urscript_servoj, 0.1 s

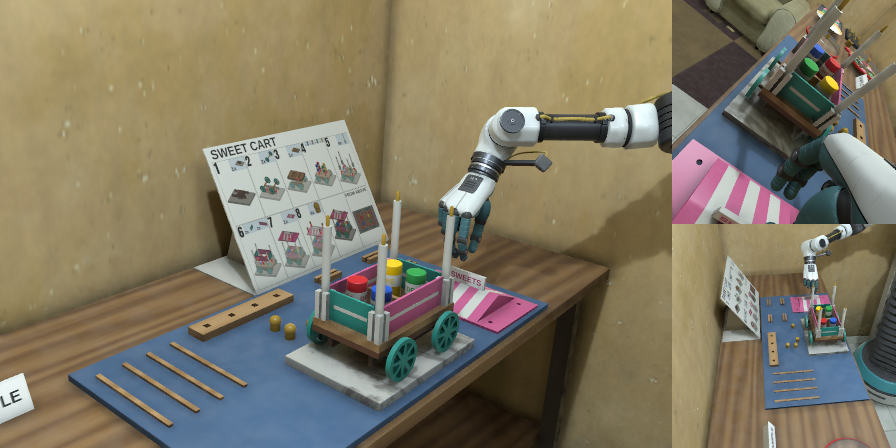R joints 5 55 78 84 -65 -56, 415 -509 121, 1 -1 -100, 78 63 0, 28, tips 15 26 124, 24 68 126, 6 69 125, -10 40 66, -21 39 60. Torso joints 448. Base. Camera 864 680 617, -16 -93 -34, -99 16 3
servoj([0.0944, 0.9598, 1.3630, 1.4676, -1.1303, -0.9747])
rq_move(182)
set_thumb([0.015, 0.026, 0.124])
set_index([0.024, 0.068, 0.126])
set_middle([0.006, 0.069, 0.125])
set_ring([-0.010, 0.040, 0.066])
set_little([-0.021, 0.039, 0.060])
set_torso([0.448])
set_base([0.000, 0.000, 0.0000])

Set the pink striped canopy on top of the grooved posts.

servoj([0.0954, 0.9589, 1.3079, 1.4985, -1.1349, -1.0384])
rq_move(181)
set_middle([0.006, 0.068, 0.125])
set_little([-0.021, 0.039, 0.059])
set_base([0.000, 0.000, -0.0001])
